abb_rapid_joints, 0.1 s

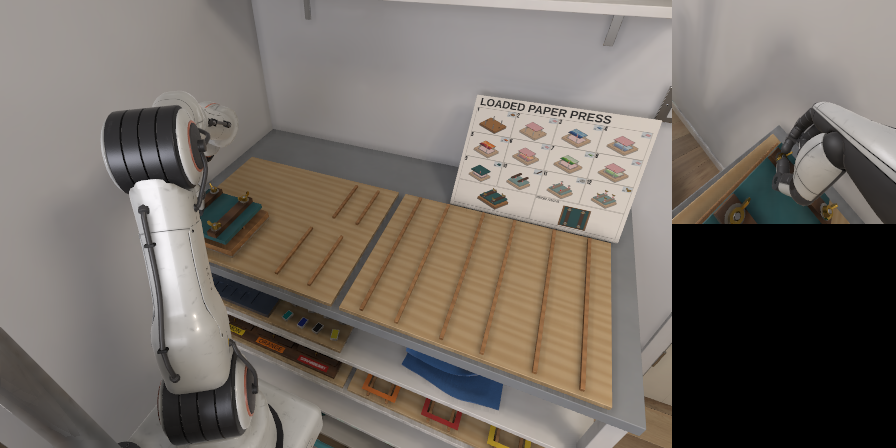R joints -34 19 98 25 71 -118, 439 424 81, -1 3 -100, -33 94 3, 1, tips 23 49 154, 26 80 156, 9 63 90, -14 60 80, -31 59 73. Torso joints 444. Base. Camera -103 -316 742, 66 36 -66, 44 -90 -5
MoveAbsJ [-33.6,19.4,98.5,25.2,70.6,-117.8], vmax, fine, tool0;
g_MoveTo 1.2;
Set_thumb [23.5,49.2,154.4];
Set_index [25.8,80.2,156.4];
Set_middle [9.3,63.2,89.7];
Set_ring [-14.1,59.7,79.8];
Set_little [-31.0,59.3,72.6];
Set_torso [443.7];
Set_base [0.0,0.0,0.0];

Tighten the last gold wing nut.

MoveAbsJ [-34.4,13.7,106.3,31.8,56.2,-103.5], vmax, fine, tool0;
g_MoveTo 0.0;
Set_thumb [25.8,58.2,150.4];
Set_index [27.4,72.0,152.5];
Set_middle [9.3,63.6,89.2];
Set_ring [-14.2,60.8,79.3];
Set_little [-30.4,59.3,72.5];
Set_base [0.1,0.0,0.0];
